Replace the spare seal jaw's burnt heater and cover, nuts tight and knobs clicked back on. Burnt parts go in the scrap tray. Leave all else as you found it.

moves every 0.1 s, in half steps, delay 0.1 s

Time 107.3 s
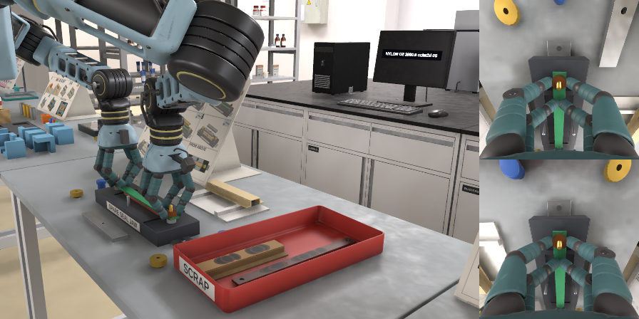C515 R467580456496600506422500438014t519485631i519516631m481506628r481494628e495504384 L435580496504600494578500562015t518515630i519484631m481493628r481506628e371504539

hold
hold
L500500497
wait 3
Rt500506498i500489496m500497499r500503499 L498500499500502500500t500495498i500510496m500503499r500497499
R498500499500502500500t500502500i500496499m500499500r500501500 Lt500498500i500503499m500501500r500499500
Rt500499500i500501500m500501500r500499500 Lt500501500i500499500m500499500r500501500
R500498497t500497500i500503500m500503500r500497500 L498498499t500503500i500497500m500497500r500503500
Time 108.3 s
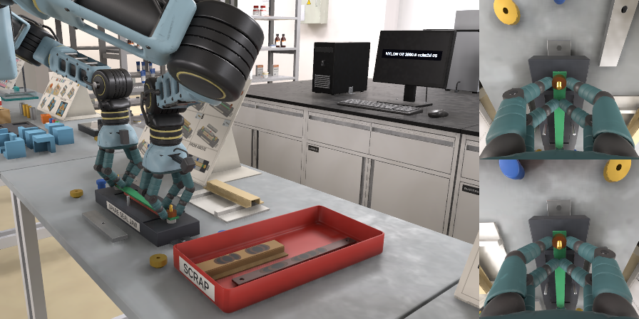C515 R467580456496600506421500438016t519484631i519517631m481507628r481493628e495504384 L435580496504600494579500562016t518516631i519483631m481493628r481507628e371504539

R500486497t500495500i500505500m500505500r500495500 L498486499t500505500i500495500m500495500r500505500
R500472497t500488500i500512500m500517502r500485502 L498470499t500511500i500489500m500486502r500516502
R498454493t500491500i500509500m500516502r500484502 L492454501t500508500i500492500m500485502r500516502
R497448482i500505500m500514502r500486502 L480446502502500501500t500505500m500487502r500513502
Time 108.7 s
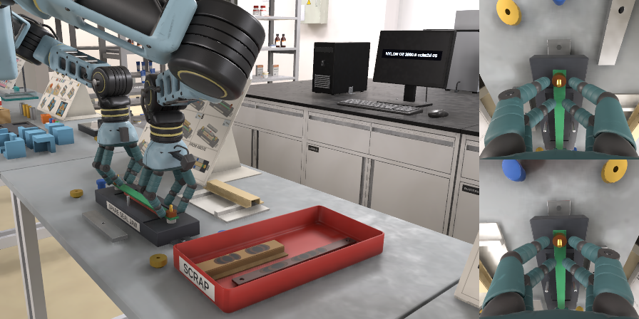C515 R467578456496600506421500439031t519476631i519524631m481516629r481485629e496503384 L435578496504600494579500561031t518524631i519477631m481485629r481515629e371504540

R495458452497500497500t500499500 L452458508503500503500m500492501r500508501
R494478421 L423476515m500495501r500504501
R494498390494498495500 L393494521506500505500e414472518
R492512370492498494500 L375508525506498505500
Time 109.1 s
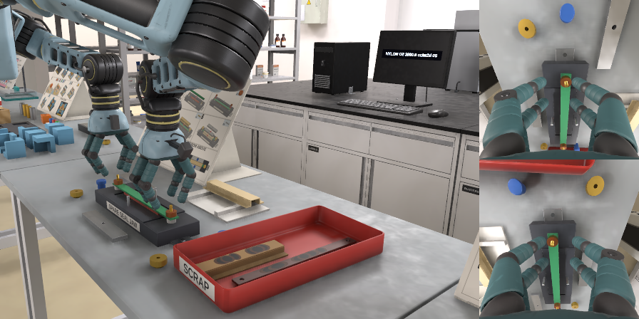C515 R467572449497600505421500439037t519473631i519527631m481525631r481475631e497500379 L428572498504600496579500562036t518526631i519474631m481475630r481525630e366501542

R491522374492498494500 L381522522508498506500
R492534388 L401536518
R494548421494498498500 L433552513503500505500
R497556453 L461560507502500504500
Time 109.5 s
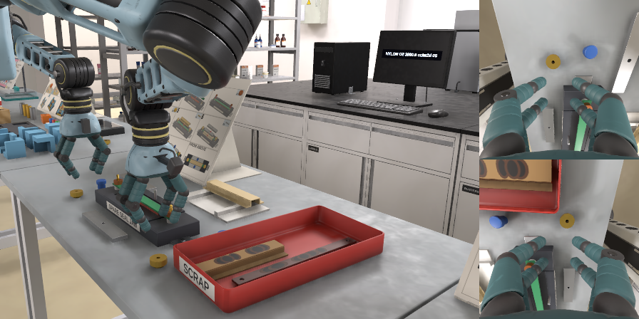C515 R466577429500600502422501438037t519473631i519527631m481526631r481474631e493497361 L409577501501600499578500562036t518526631i519474631m481474631r481526631e349497543

R498552477496500499500 L483554505r500501500
R499540492e500512510 L493542499502500501500
R498524496e502504510
hold
